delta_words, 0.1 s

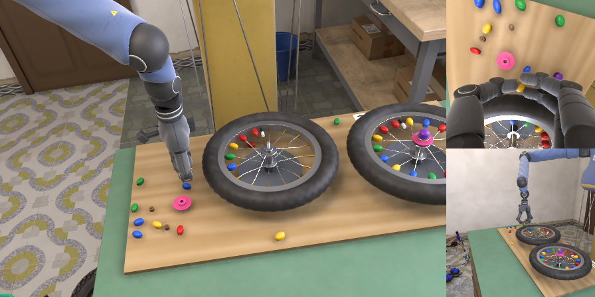R -177 697 698, 0 100 -1, -26 1 97, 4, tips 0 -16 158, 15 8 158, -15 15 161. Camera 789, -8 67 74, 99 11 0

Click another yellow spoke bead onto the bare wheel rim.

R right 16 up 14 near 2 cw 16 close 4t500505497i500500500m500494497
